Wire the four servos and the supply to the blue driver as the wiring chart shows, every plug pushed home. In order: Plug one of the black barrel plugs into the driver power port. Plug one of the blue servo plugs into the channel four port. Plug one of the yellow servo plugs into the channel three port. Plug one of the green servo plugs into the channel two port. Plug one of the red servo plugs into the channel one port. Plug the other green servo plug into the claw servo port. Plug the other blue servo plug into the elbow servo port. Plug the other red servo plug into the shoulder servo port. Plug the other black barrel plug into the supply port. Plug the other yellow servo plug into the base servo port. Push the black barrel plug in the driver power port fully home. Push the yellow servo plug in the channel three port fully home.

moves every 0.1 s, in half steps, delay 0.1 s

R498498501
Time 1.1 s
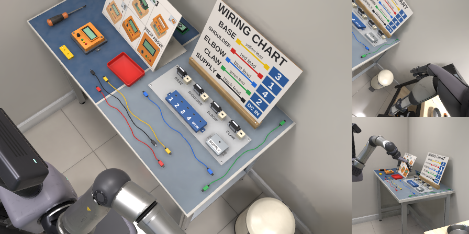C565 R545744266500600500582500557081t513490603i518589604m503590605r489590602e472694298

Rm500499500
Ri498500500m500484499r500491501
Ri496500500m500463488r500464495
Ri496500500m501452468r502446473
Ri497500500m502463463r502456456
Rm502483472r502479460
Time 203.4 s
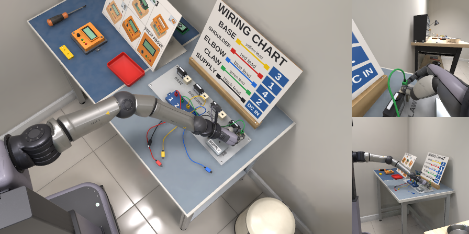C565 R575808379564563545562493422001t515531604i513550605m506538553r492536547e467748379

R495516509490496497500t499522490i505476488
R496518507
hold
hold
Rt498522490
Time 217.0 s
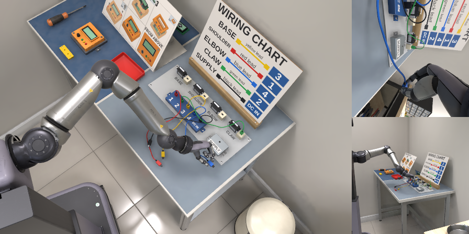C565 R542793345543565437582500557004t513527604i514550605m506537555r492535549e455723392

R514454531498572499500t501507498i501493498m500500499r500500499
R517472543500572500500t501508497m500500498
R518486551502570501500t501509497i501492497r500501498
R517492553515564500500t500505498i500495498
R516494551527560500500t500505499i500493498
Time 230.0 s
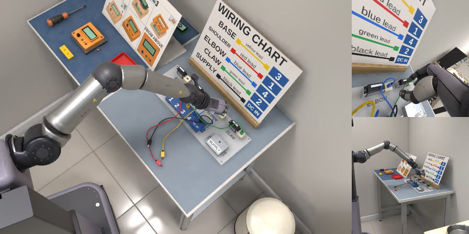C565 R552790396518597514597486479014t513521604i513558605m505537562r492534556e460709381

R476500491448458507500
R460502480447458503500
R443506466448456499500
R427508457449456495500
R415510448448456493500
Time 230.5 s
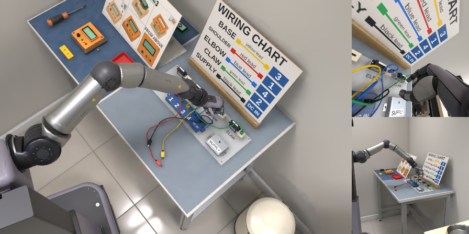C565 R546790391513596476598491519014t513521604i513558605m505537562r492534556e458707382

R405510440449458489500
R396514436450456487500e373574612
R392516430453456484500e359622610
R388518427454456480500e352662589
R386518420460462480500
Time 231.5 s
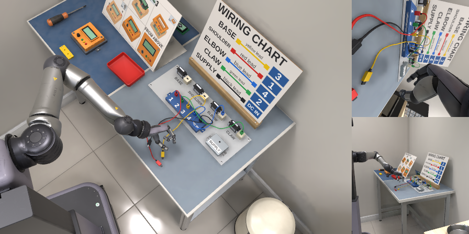C565 R503797360553564444573500568014t513521604i513558605m505537562r492534556e408744409

R456560466e472564483
R478556483
R492544493
hold
R498510499
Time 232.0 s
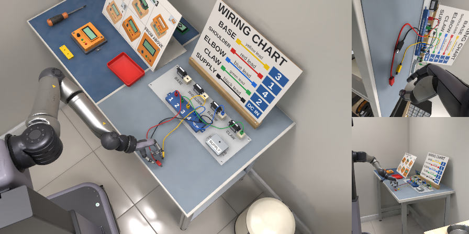C565 R493808352553564444573500568014t513521604i513558605m505537562r492534556e402757406

hold
hold
hold
R499510498
R498524493
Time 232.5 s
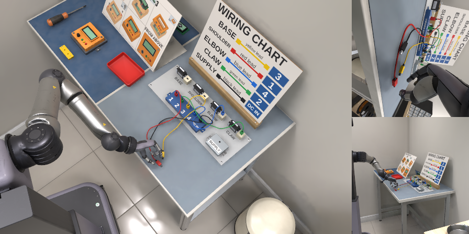C565 R493809352552564444573500568014t513521604i513558605m505537562r492534556e402758406

R496534493500498500500
R497536495
R497528497
R498520499
hold
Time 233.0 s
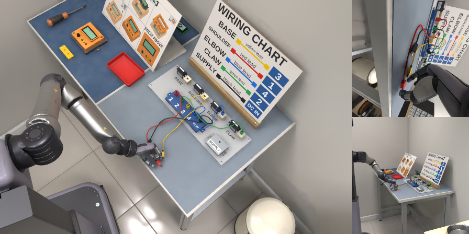C565 R493816351553564444572500569014t513521604i513558605m505537562r492534556e401763404

R498504499
hold
hold
R500500500t500502500i500499500
R500498500i501497500
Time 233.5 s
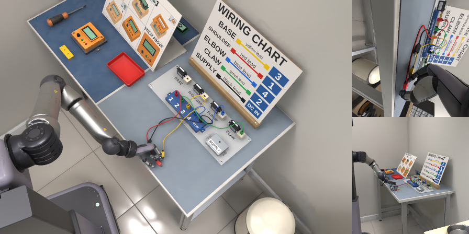C565 R493817351553564444572500569013t512521604i512557605m505537562r492534556e401764403

Rt501508498i501491498m500500498r500500498
Rt502515496i502485495m500500497
Rt502515496i502484495r500500497
Rt501509498i501492498m500500497
Rt500503500i500497500r500500498
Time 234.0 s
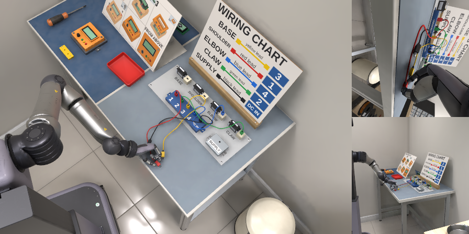C565 R493817351553564444572500569002t513528603i514549603m505537560r492534554e401763404

Rt500502500i500498500m500500497r500500498
R498498499r500500498
Rt501505499i501495499m500500497r500500498
Rr500500498
Rm500500498r500501498
Rt500506498i501494498m500501498
Rr500501499
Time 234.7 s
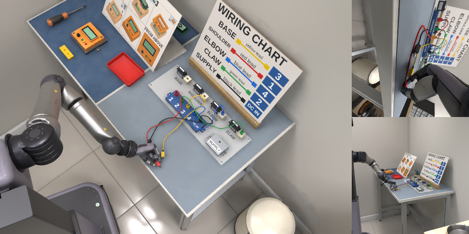C565 R493817351553564444572500569003t513528604i514549605m506537555r492534549e401763404

R498490499t500505499i500495499r500501499
R498474499t500504499
R489468503500510500500i500496499m500499501
R473476513502526501500r500500501
R457492527503544503500m500499502
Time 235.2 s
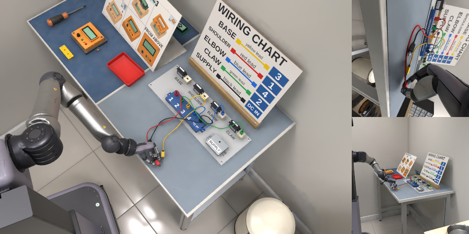C565 R492814351552564444573500568004t513528604i513550605m506538554r492535548e401760405

R445504536503556503500t501503500
R445504544505564504500t501504499
R451498552509568505500t501505499i501495498
R458482556515568505500t501507498i501494498m500501499
R462466558522566504500t501505499i501495499r500500499
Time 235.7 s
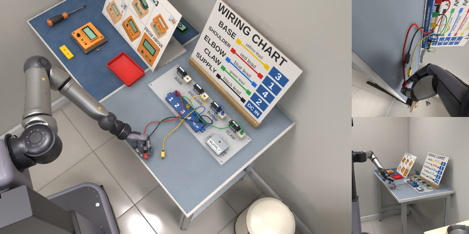C565 R481813360521568430596500529003t513527604i513549605m506537555r492535549e395741408

R465452554527564502500t500504499i500497499
R468444551531562501500t500503499m500500501r499500500
R475442541536558498500t500504499i500496499r500500501
R487444530542554494500t501505498i501495498
R510450524547550489500t501503499i501497499
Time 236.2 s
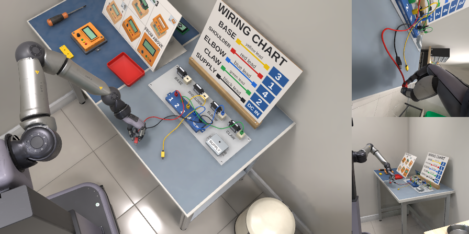C565 R473803371491583445598500482004t512527604i513550605m506537555r491535549e396720406

R534456527551546484500t501504499i501496499
R561460539552540480500
R583464552553536476500m500499501r500500501
R598466563552532472500t500505499i500495498
R608468570551530469500t500506499i500494498m499500500r499500500
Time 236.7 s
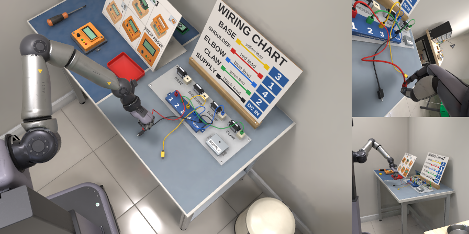C565 R482796380489598481589501454004t513527604i514550605m506537556r492535549e406706403

R616470574550528467500t501507498i501493498m500501499r500500499
R619474577548526466500t501509498i501492498m500500498r500500498
R620476580546524466500t501509497i501491497m500500498r500501498
R620478582544522465500t501510497m500500498
R620480582540520464500r500501499
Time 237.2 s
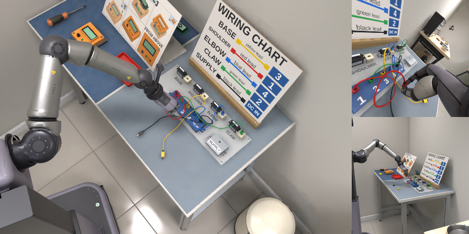C565 R510790400515597521576502435002t512528604i513549605m505537554r491536548e419708403

R619482584538520463500i502491497m500501499r500500499
R614490580536518465500
R605500575533516468500
R581522558524512474500
R547550533
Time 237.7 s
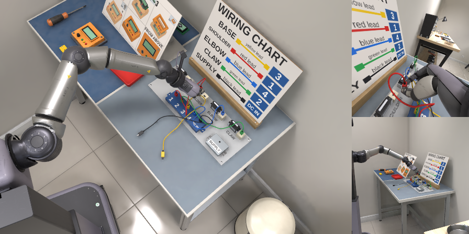C565 R534787417540583539567503426003t512528604i514549605m505538553r491536547e430724406

R517566511
R502562501
R497544497t501507498i500493498
R497524497t501504499i500496499m500499501r500500501
Rm500499502r500499502
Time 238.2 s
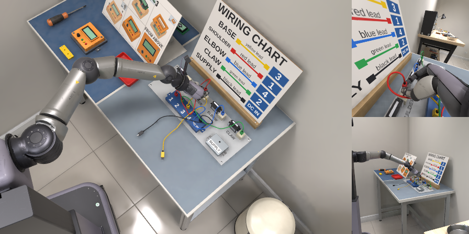C565 R540799421546578543565503424003t512528604i514549605m505538553r491536547e435739405

hold
R498498499m500500502r500499502
hold
R498500499502500499500
R496510499504504493500
R497520497507508485500
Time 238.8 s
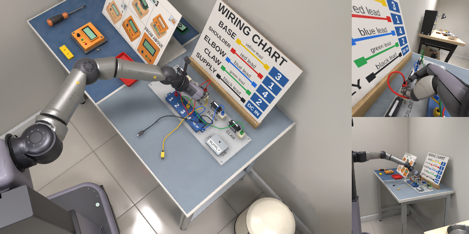C565 R540800421547577543565503424003t512528604i514550605m506537556r491535550e435740405

R496526499508512481500
R496526499510512480500
hold
R496508499504504493500
hold
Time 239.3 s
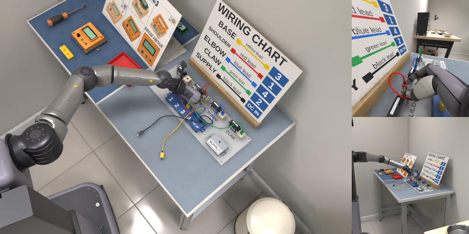C565 R540804421558569544560500420003t512528604i514550605m506537556r491535550e431751405

hold
hold
hold
hold
hold
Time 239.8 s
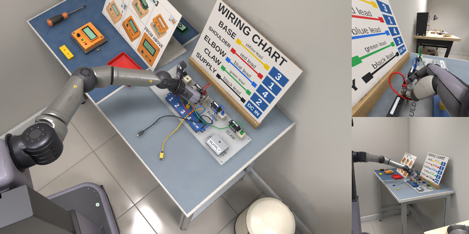C565 R540805421559568544559500419003t512528604i514550605m506537556r491535550e430753405

R499498498501502498500
R499500496
R499500496501502498500
hold
hold
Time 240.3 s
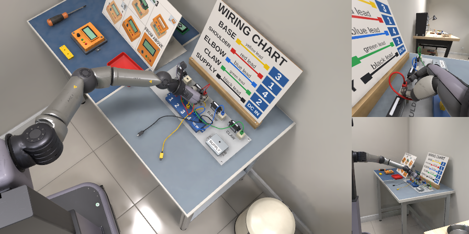C565 R541805421560567543558500419003t512528604i514550605m506537556r491535550e430753405

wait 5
Rt501506499i501494498
Ri501493498
R496500499r500500499
R496504499498500499500t501507498m500500499
R498506499i501493498
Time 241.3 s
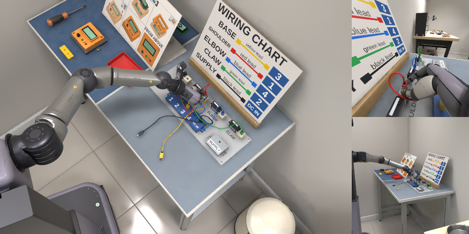C565 R540805421560567543558500419003t512528605i514549605m506537556r491535549e430754405

R498508499
R500508500
R500510500t501508498i501492497r500501500
Rt501509498i501490497m500500499r500501499
Rt500511497i501489496
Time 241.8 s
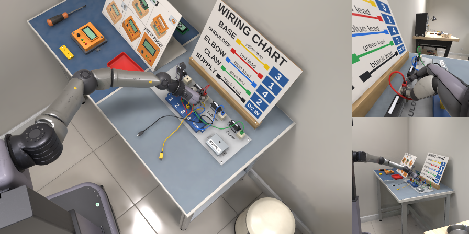C565 R540806421560568542558499419003t513528604i514549605m506537555r491535549e430756404

Rt500512496i501488496m500500498
Rt500514495i502486495r500500499
Rt500515495i502485494
hold
hold
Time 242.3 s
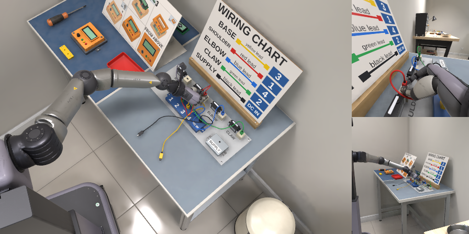C565 R540806420560567542558499419002t514529604i513549606m506537553r491536547e430756404

R498506501498500499500
R496510505491500495500t501521491i504479490
R496516507484500491500t501523490i504477489
R498516508486500492500
Ri504476489
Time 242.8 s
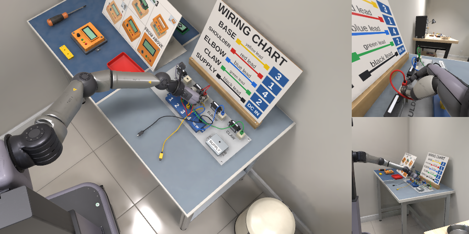C565 R540807421562567540558495419001t514529604i513549605m506537553r491536547e430759403

Rm500501500
hold
hold
hold
hold
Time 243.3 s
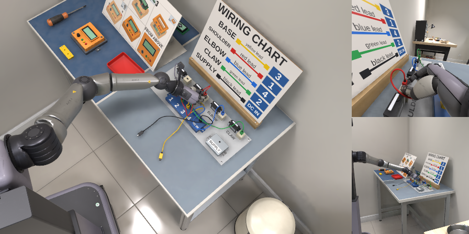C565 R540807421564567537558489419001t515530604i513550606m506538553r491536547e429762402

R498516506493498496500
R495522509486498492500
R495522509486500492500
hold
hold
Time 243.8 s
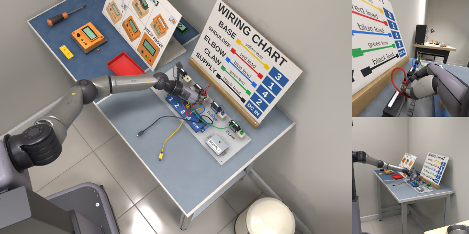C565 R540808421567566533558482420000t517532603i513550606m506538553r491536547e429766400

hold
hold
R500520506498496499500
R500522506496494499500
R500520506
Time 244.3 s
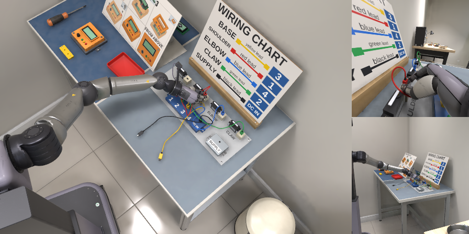C565 R540808421568566532557480421000t517532603i513551606m506538553r491536547e429767399

hold
hold
hold
hold
R499506504
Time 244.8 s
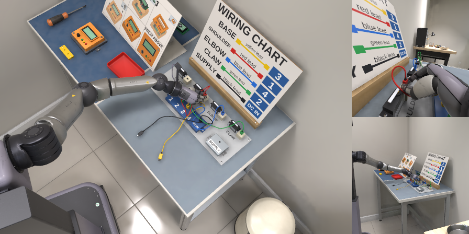C565 R540809421568566533559478422000t517533603i513551606m506538553r491536547e429768399

R498498501
R499504504500500500500
R500514506
R500516506
R499514504
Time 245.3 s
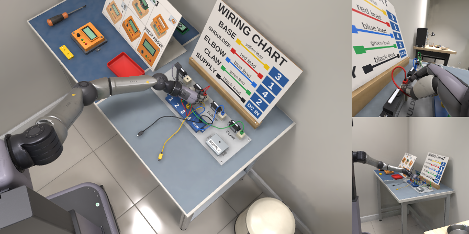C565 R540809421568566532559478422000t517532603i513551606m506538553r491536547e428768399

R499508502
R496504499t499519492
R496502499t498513495i504481492m500500502r500500502
Rt496500499i501495497m500499506r500499504
Rt495491501i499504499m500499507r500499504
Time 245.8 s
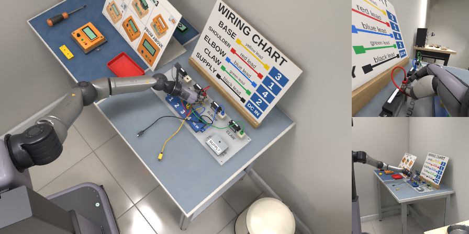C565 R540809421568566532559478422000t517532603i513551606m506538553r491536547e428768400

Rt494490501i495506499r500498506
Rt494488501i498505499m500500504r500499505
Rt493487502i498503500m500500503
Rt493487502
Rt492486502
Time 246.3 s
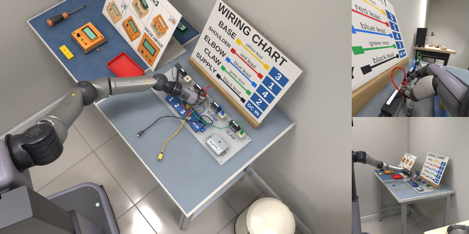C565 R540808420568566532559479422005t517529603i514557605m506537561r491534554e428767400

Rt491485502i500499500
Rt490485501
Rt490484501
Rt490484501
Rt490483501
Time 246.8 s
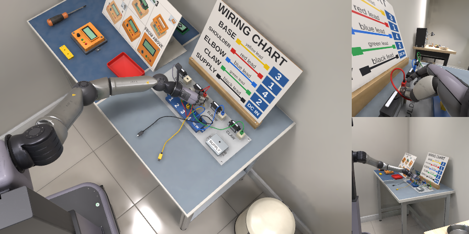C565 R540808420568566532558479422008t515526604i513557605m506537562r491534555e428767400

Rt491483501
R492496506t490481500i500501500
R485476502t490481500
R478450498496500507500t491481500
R471422491491502516500t495483500
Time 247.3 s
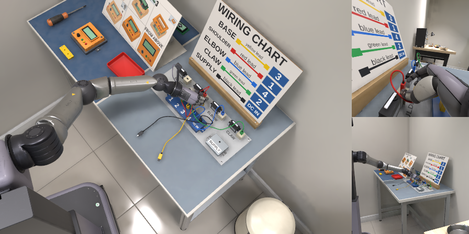C565 R540807420568566532558479422013t509522604i513558605m506537562r491534555e427766401

R466412480483506530500t502494501
R458420467474508544500t504501501
R446442459469508555500t507510501
R430466454466508559500t507513500
R417486450465506561500
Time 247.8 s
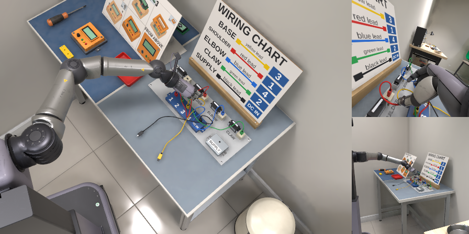C565 R531792415550584520560482422025t507510605i513558605m506537562r491534555e423742408

R404500444465506561500t503507499
R395508439465506561500
R390512436463506560500e477468499
R387512433463504560500e477474499
R387514433461502559500e484480499
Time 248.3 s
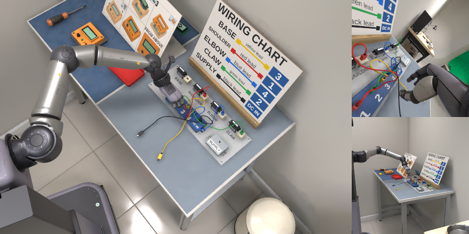C565 R510792402508599493563489423014t513521604i513558605m506537562r491534555e419727409

R390516436461502559500e488484498
R397516440461502559500e496492499
R409520448461500559500e508506500
R423528456461498559500e518522501
R443542466467498548500
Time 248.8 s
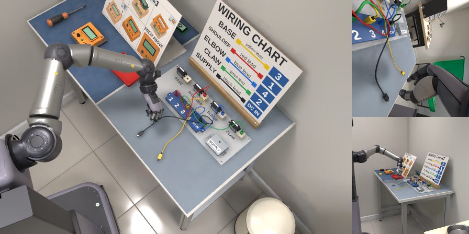C565 R488795389470590469566496425014t513521604i513558605m506537562r491534555e417724408

R461558476478500533500
R477564487
R488560492
R495542496499500502500
R499522498
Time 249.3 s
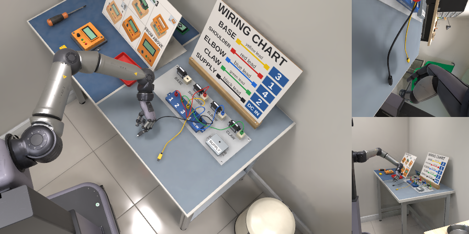C565 R477805383448571453567500426014t513521604i513558605m506537562r491534555e421732409

hold
hold
hold
R501506496507500504500t500502500i500495500
R502514494514502510500t500503500
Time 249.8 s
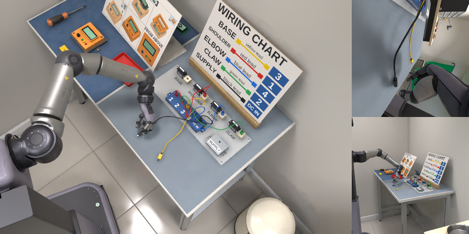C565 R477809382447571453567500426014t513521604i513558605m506537562r491534555e422734409

R504520495518502516500i500494500
R504520495520502516500t499504500
R504520495522502517500
R499518496520502516500t500499500i500498499
R499514498t501504499i501494498
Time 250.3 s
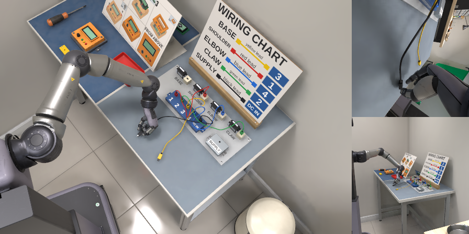C565 R477814382438570463565518426006t512526604i513551606m506537562r491534555e429732407

R499506498507500506500t500502500i500501500
Rt500505499i500496499
Rt501509497i502492497m500500497r500500498
Rt501513496i502487495
Rt501505498i501494498r500500497
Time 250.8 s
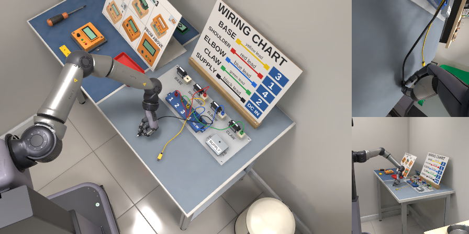C565 R477815382435568466564524427000t513530603i514546604m506537561r491534554e432730406

Rt501500500i500498500m500500497
R498502499r500500498
R498504499t501501500m500500497r500500498
R498506499m500500497r500500498
R498508499i500499500r500501498
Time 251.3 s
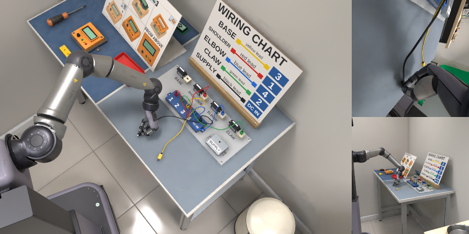C565 R478815381435568466564524427000t513531603i514544604m506537557r491534551e432731406

R498508501t501501500i500500501
Rt502499501i500501501m500500501
Ri500502500r500500501
Rt503498501m500499503r500500502
R494506500499500498500i500502500
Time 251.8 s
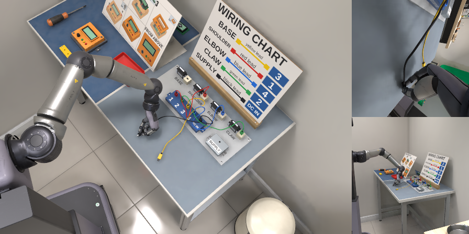C565 R478815382435569466564524427000t511529603i514546605m506537556r491535550e432731406

R494506500495500494500m500500503r500499502
R496506501492500491500r500499502
R496506501490500491500t502500500
R496506501490500491500i500501501m499500501r500500502
R494506500490500491500m499500501
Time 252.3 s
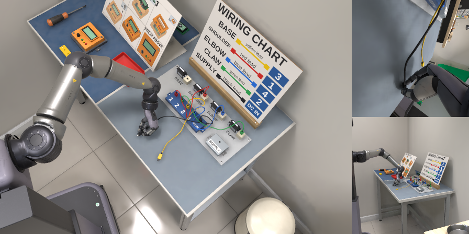C565 R478816382439570463565518426004t511526604i514548605m506537559r491534553e430733407

R496504499488500490500t503503500i500499500
R496504499488500490500
R496504499488500490500
R494504500488500490500t501503499i500501500
R496504499488502490500
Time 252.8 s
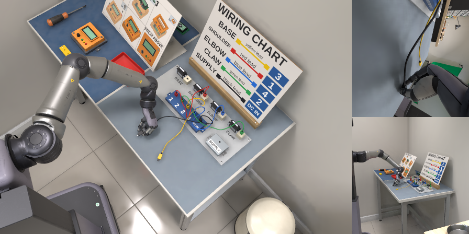C565 R477817382443571458566508425005t513525605i513548605m505537560r491534554e427736408

R496504499488500490500
R496504499490500491500t500502500
R496504499492500493500t500507499i500498500
R496504499493500494500t502509498i501496499m500500498r500500498
R497504497495500494500t502507498
